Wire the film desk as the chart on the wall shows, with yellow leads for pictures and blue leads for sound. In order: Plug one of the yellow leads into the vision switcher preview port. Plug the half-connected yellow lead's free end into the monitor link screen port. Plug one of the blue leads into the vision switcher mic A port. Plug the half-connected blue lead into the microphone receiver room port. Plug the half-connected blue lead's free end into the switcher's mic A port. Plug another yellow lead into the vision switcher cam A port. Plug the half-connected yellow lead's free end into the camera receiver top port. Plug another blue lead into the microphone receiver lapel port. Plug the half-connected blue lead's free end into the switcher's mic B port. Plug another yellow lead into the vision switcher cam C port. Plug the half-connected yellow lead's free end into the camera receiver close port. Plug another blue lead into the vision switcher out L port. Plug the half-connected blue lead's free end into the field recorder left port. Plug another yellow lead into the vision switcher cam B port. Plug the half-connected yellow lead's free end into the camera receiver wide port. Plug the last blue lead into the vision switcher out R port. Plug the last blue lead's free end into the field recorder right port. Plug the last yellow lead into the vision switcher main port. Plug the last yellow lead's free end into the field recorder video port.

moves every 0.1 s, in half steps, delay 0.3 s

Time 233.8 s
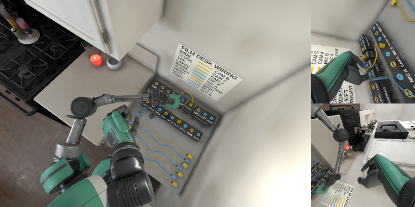C568 R489610284539567564415499552010t515529625i515565625m506544574r490540566l479539560e510643198 L539715338512588545406496533010t515471625i515435625m507457574r490459566l478461560e430675313

L403516490464508517500e445520511
L405526490464508517500
L410534490464508517500
L416544491464508517500
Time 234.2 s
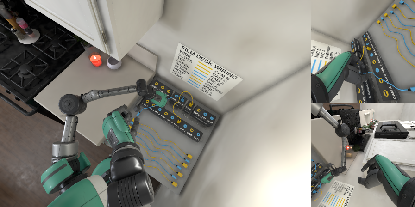C568 R490610284539567564415499552010t515529625i515565625m506544574r490540566l479539560e509643198 L518716335505598521408496540010t515471625i515435625m507457574r490459566l478461560e416678317

L428552492464508517500
L442556495464508517500
L460552499465508515500
L474546500469508513500
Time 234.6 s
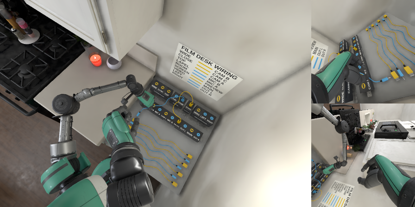C568 R489610284539567564415499552010t515529625i515565625m506544574r490540566l479539560e509643198 L499724332494600496411497546010t515471625i515435625m507457574r490459566l478461560e406684318

L486534499479506510500
L492524499489502507500e514502501
hold
L498502500
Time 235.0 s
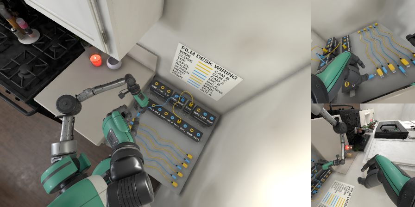C568 R489610284539567564415499552010t515529625i515565625m506544574r490540566l479539560e509643198 L492733330485596475414500552010t515471625i515435625m507457574r490459566l478461560e406690320

hold
hold
hold
hold
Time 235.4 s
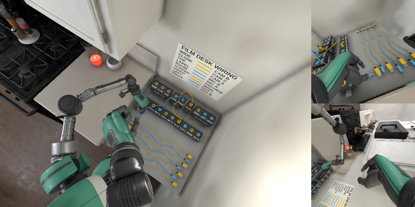C568 R489610284539567564415500552010t515529625i515565625m506544574r490540566l479539560e509643198 L490736330482594471415500552010t515471625i515435625m507457574r490459566l478461560e408691320

hold
L500512500
L500528500
L500542502
L500546502
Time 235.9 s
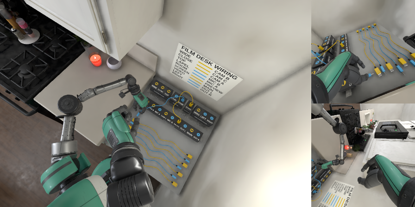C568 R490610284539567564415499552010t515529625i515565625m506544574r490540566l479539560e509643198 L490736330482594471415500552010t515471625i515435625m507457574r490459566l478461560e407691320

L500546500
L500542500
L500530500
L500518500
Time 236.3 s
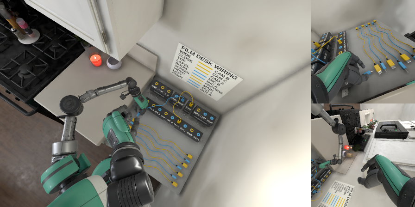C568 R490610284539567564415499552010t515529625i515565625m506544574r490540566l479539560e509643198 L491745331482594471415500552010t515471625i515435625m507457574r490459566l478461560e408694320

L498508500
hold
Lt500496500i500501501
L500502498t500494500i500503501
